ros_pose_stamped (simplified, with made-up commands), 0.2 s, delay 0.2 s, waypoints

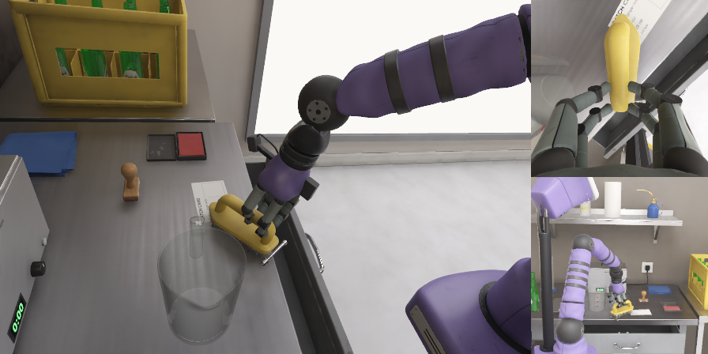R 277 477 983, 6 20 -98, 64 -76 -12, 21, tips 18 -18 146, 18 18 146, -18 19 146, -18 -18 146. Camera -138 638 1442, 73 -27 -63, -23 -96 14
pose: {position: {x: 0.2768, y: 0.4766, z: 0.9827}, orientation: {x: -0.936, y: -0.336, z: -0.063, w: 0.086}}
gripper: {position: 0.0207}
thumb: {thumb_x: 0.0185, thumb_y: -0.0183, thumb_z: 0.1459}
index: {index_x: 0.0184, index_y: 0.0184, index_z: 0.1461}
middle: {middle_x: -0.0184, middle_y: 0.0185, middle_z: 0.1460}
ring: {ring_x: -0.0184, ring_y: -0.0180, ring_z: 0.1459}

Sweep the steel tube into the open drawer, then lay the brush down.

pose: {position: {x: 0.2513, y: 0.4558, z: 0.9827}, orientation: {x: -0.937, y: -0.334, z: -0.063, w: 0.085}}
gripper: {position: 0.0061}
thumb: {thumb_x: 0.0184, thumb_y: -0.0061, thumb_z: 0.1416}
index: {index_x: 0.0184, index_y: -0.0006, index_z: 0.1389}
middle: {middle_x: -0.0184, middle_y: 0.0002, middle_z: 0.1388}
ring: {ring_x: -0.0184, ring_y: 0.0003, ring_z: 0.1382}
